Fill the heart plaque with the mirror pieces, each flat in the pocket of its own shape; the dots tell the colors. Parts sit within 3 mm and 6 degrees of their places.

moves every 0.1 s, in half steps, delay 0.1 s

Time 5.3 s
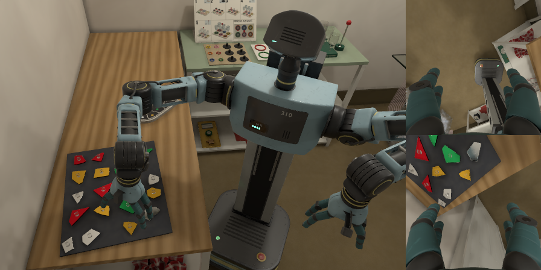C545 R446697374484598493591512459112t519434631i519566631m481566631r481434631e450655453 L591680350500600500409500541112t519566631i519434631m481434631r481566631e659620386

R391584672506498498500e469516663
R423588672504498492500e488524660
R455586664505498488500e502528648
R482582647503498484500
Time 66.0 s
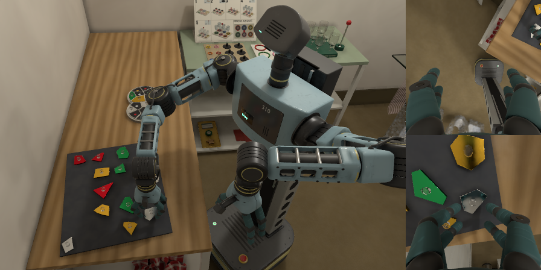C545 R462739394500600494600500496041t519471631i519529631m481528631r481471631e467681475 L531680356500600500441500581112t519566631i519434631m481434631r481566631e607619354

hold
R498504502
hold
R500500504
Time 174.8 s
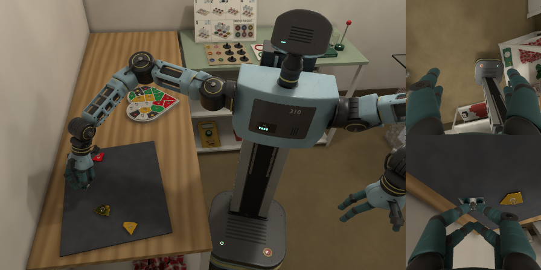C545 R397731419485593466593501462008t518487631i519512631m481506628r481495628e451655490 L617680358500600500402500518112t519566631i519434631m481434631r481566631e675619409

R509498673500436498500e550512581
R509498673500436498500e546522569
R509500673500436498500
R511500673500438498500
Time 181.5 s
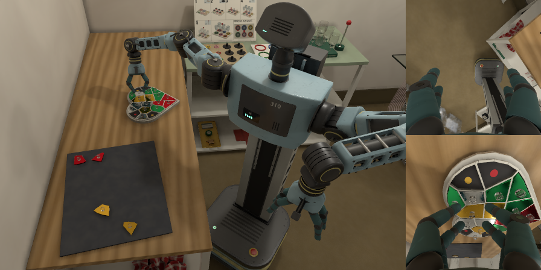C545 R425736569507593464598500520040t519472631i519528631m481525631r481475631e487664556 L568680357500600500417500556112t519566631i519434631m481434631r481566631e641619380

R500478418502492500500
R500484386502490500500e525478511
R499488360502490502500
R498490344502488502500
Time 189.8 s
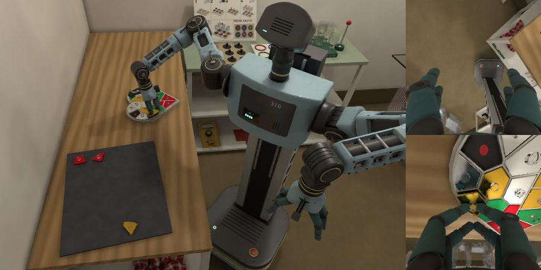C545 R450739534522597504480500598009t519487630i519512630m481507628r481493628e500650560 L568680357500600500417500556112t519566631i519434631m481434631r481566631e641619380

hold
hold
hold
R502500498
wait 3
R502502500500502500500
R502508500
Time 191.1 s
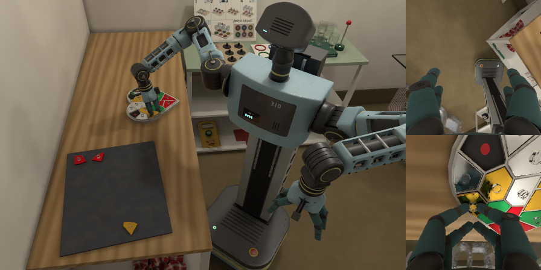C545 R450741533522597504481500598010t519487630i519512630m481507629r481493629e499650559 L568680357500600500417500556112t519566631i519434631m481434631r481566631e641619380

hold
hold
Rt500506498i500491496m500498498r500503498
Rt500507498i500489496m500496498r500504498
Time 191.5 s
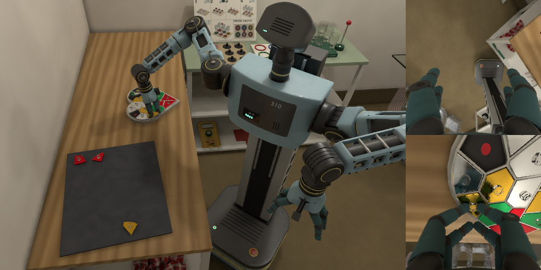C545 R450742533522597504481500598009t519487630i519513630m481507628r481493628e498650559 L568680357500600500417500556112t519566631i519434631m481434631r481566631e641619380

Rt500508497i500487495m500494497r500506497
Rt500509497i500485494m500493497r500507497
Rt500504498i500492497m500497498r500504498
R502500502t500499500i500501500m500501500r500499500
R502496502t500497500i500503500m500503500r500497500
R502492500t500496500i500505500m500505500r500495500
R502486500t500489500i500511500m500513501r500487501
R502480500t500488501i500513501m500517503r500483503
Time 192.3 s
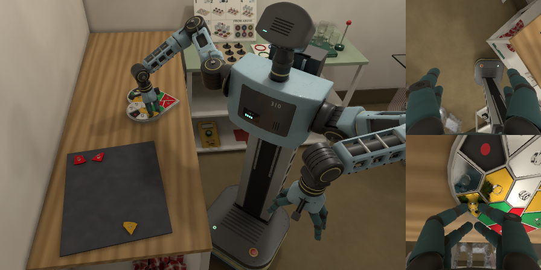C545 R450741533522597504481500598016t519483630i519516630m481510628r481490628e499650559 L568680357500600500417500556112t519566631i519434631m481434631r481566631e641619380

R502472498500502500500m500515503r500485503
R502466492t500495501m500510502r500490502
R501466476500506500500t500498500r500494501e504498500
R501472450500512502500m500503500e496506500
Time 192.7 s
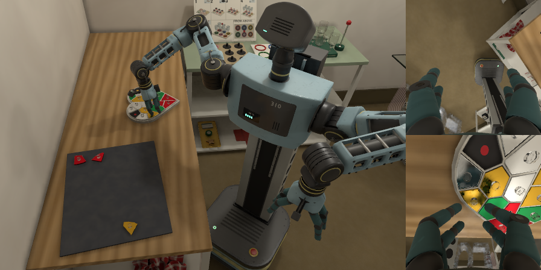C545 R450735532522597504482500598039t519472631i519527631m481527631r481474631e500649559 L568680357500600500417500556112t519566631i519434631m481434631r481566631e641619380

R501480414500520502500i500501500
R502486380500528504500
R502490352500536504500
R503494336498540504500e417522472
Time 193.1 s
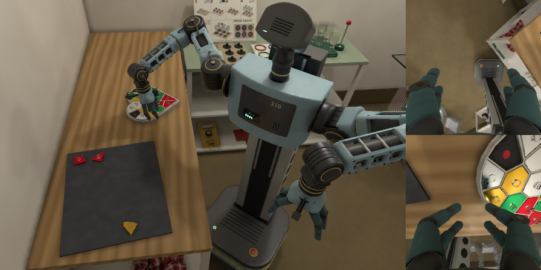C545 R450733513520598501497499600040t519472631i519528631m481528631r481472631e494650558 L568680357500600500417500556112t519566631i519434631m481434631r481566631e641619380

R503496328498542504500e404532461
R501496324498542506500e395534446
R501496324500542506500e388534430
R501498322500542506500e386536414
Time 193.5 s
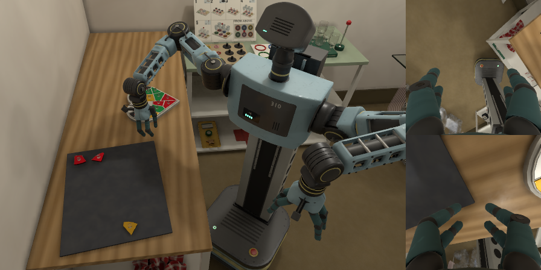C545 R450732483517598497522499597040t519472631i519528631m481528631r481472631e475655549 L568680357500600500417500556112t519566631i519434631m481434631r481566631e641619380

R501498322500542506500
R501498322498544506500
R499498322500544506500
R499498322500544506500
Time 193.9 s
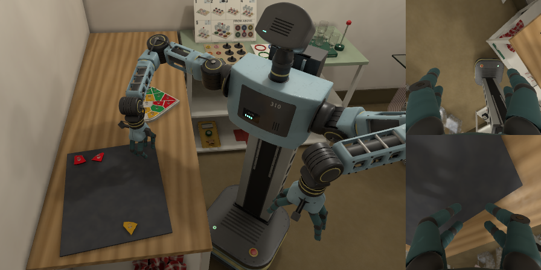C545 R449732457514599495543499590040t519472631i519528631m481528631r481472631e461660535 L568680356500600500417500556112t519566631i519434631m481434631r481566631e641619380

R499498322500542506500
R499498322500542506500
R499500324500542506500e473522332
R499500324500542506500e491518331
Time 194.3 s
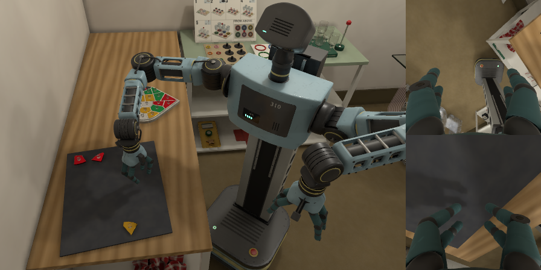C545 R448732426510599494565499576040t519472631i519528631m481528631r481472631e449666509 L568680356500600500417500556112t519566631i519434631m481434631r481566631e641619380

R497508328502542506500e509512326
R499522332502542506500e529516325
R498532350502538506500e544520342
R499532376500530506500
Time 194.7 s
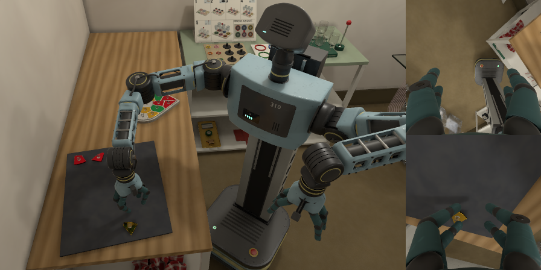C545 R448735393506600495583498556040t519472631i519528631m481528631r481472631e451670472 L568680356500600500417500556112t519566631i519434631m481434631r481566631e641619380

R499528414500522504500
R499520448498514504500
R497514474
R499510490
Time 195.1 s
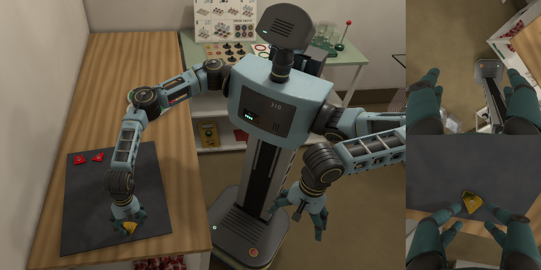C545 R447739381504600495588499547040t519472631i519528631m481528631r481472631e457672460 L568680356500600500417500556112t519566631i519434631m481434631r481566631e641619380

R498508498
hold
hold
hold
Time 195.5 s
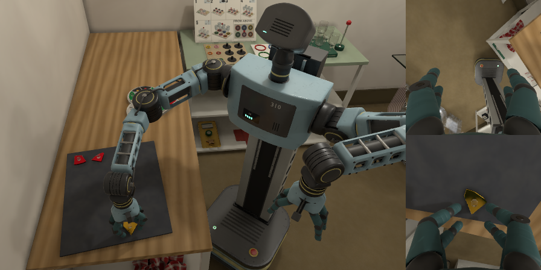C545 R447741380503600494588500547040t519472631i519528631m481528631r481472631e458672458 L568680356500600500417500556112t519566631i519434631m481434631r481566631e641619380

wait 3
R500498504
hold
hold
R502498504
hold
hold
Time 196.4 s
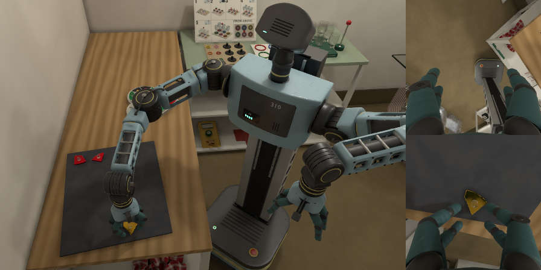C545 R447741381503600494588500547040t519472631i519528631m481528631r481472631e458672459 L568680356500600500417500556112t519566631i519434631m481434631r481566631e641619380

hold
R504514500t500512500i500488500m500488500r500512500
R506526500
R506526500t500512500i500488500m500488500r500513500
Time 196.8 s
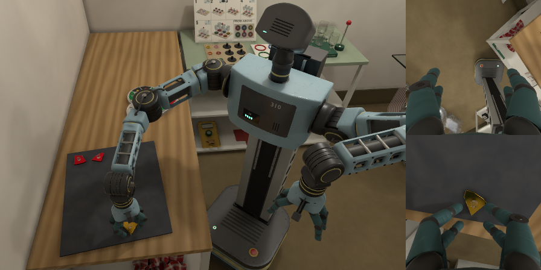C545 R447743380503600494588500547024t519480631i519521631m481521631r481479631e458673458 L568680356500600500417500556112t519566631i519434631m481434631r481566631e641619380

R502516500m500494500r500506500
Rt500504499i500493498m500494498r500507498
Rt500509497i500486495m500487495r500513495
Rt500513494i500480491m500481491r500519491
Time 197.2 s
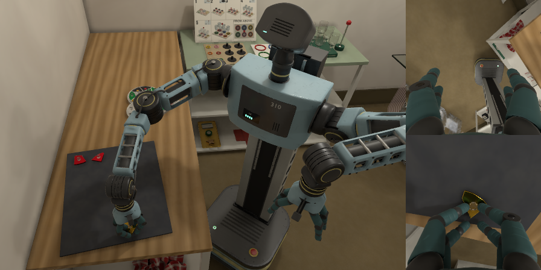C545 R448745380503600494588500547012t519486631i519514631m481514630r481487631e459674458 L569680356500600500417500556112t519566631i519434631m481434631r481566631e641619380

Rt500512495i500482492m500484493
Rt500512495i500482492r500511495
Rm500490496
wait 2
R502494504
R502486504
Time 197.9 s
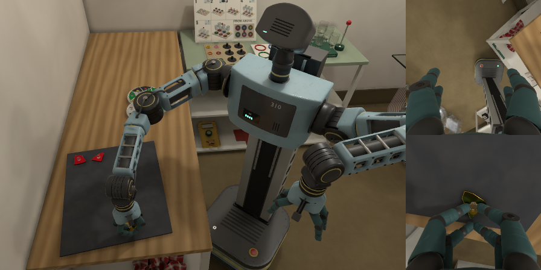C545 R448745380503600494588500547009t519488630i519513630m481506628r481495628e459674458 L569680356500600500417500556112t519566631i519434631m481434631r481566631e641619380

R500466508
R499450516500498500500
R498448538500496500500
R495456564500492500500
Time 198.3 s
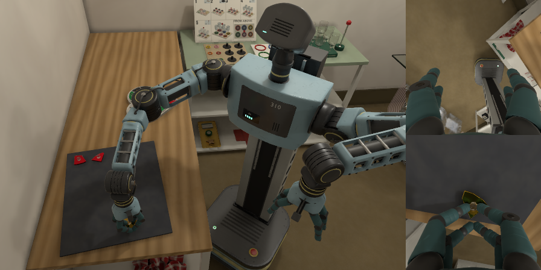C545 R447739382503600494588500547009t519488630i519513630m481506628r481495628e457672460 L568680356500600500417500556112t519566631i519434631m481434631r481566631e641619380

R489468598500486500500
R485478627500482498500
R484486651500480498500
R485490661502480498500
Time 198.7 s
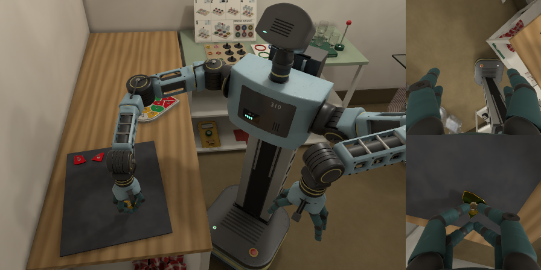C545 R445734399503600493584501554009t519488630i519513630m481506628r481495628e450669475 L568680356500600500417500556112t519566631i519434631m481434631r481566631e641619380

R485492665502478498500
R483494667502478498500
R483496667502478498500
R483498667504478498500
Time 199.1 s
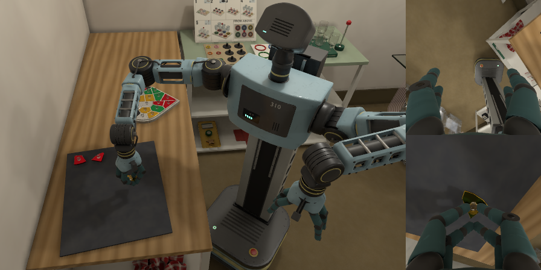C545 R442733427504600493576501564009t519488630i519513630m481506628r481495628e448666503 L568680356500600500417500556112t519566631i519434631m481434631r481566631e641619380

R485498667504478498500
R485498667502476498500
R483498667502476500500
R483498667502478500500e584472613
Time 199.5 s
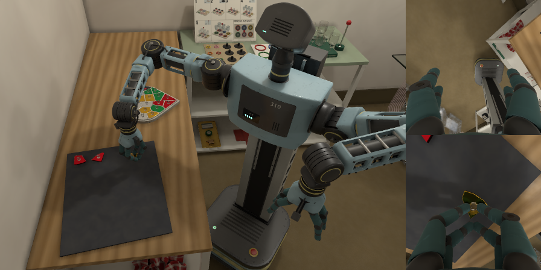C545 R439732455505600494567501574009t519488630i519513630m481506628r481495628e456662528 L568680357500600500417500556112t519566631i519434631m481434631r481566631e641619380

R483500667502478500500e593476601
R483500665502478498500e595478589
R483500667502478498500e592476571
R483498667502478500500e591476559
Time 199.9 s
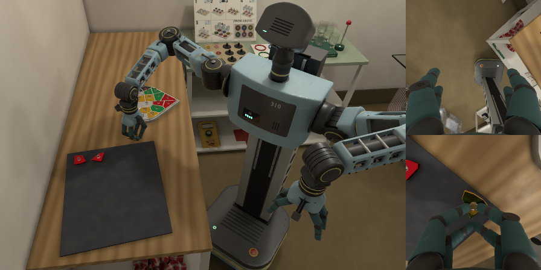C545 R436732488506600495555501583009t519488630i519513630m481506628r481495628e476656549 L568680357500600500417500556112t519566631i519434631m481434631r481566631e641619380

R483498667502478500500e588480549
R485498667502478500500e580486538
R483500667502478500500e571488530
R483500667502478500500e555496521
